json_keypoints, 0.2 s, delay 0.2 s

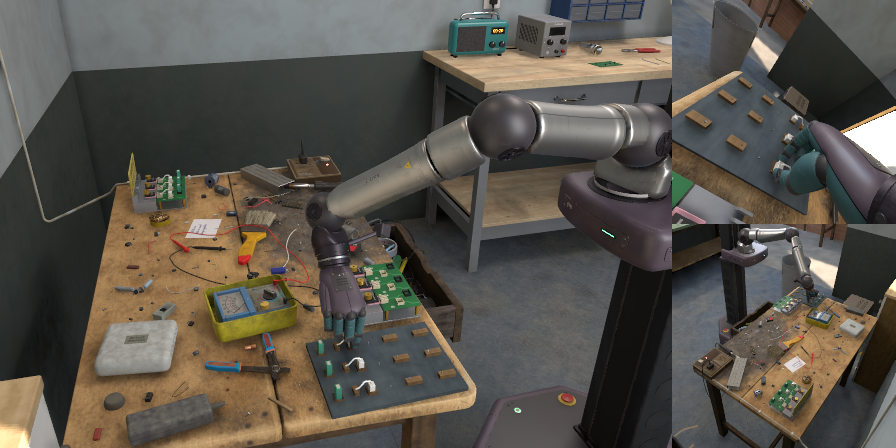R 618 31 29, 0 0 -100, 0 100 0, 0, tips 15 36 125, 16 58 126, 7 44 68, -9 40 60, -21 39 54. Base. Camera 860 867 714, -22 -86 -46, -97 25 -1
{"arm": {"points": [618.7, 31.0, 149.3, 618.2, 20.7, 29.3, 618.2, 41.1, 29.3], "thumb": [15.2, 35.6, 124.6], "index": [16.4, 57.8, 125.6], "middle": [6.8, 44.1, 67.7], "ring": [-9.4, 40.2, 59.7], "little": [-20.9, 39.4, 54.2]}, "base": [0.0, 0.0, 0.000]}

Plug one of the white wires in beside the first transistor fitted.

{"arm": {"points": [618.7, 31.1, 153.4, 618.3, 21.1, 33.4, 618.2, 41.1, 33.4], "thumb": [16.1, 46.9, 120.7], "index": [17.8, 48.0, 122.5], "middle": [6.8, 44.2, 63.3], "ring": [-10.0, 40.7, 56.9], "little": [-21.1, 40.8, 51.2]}}
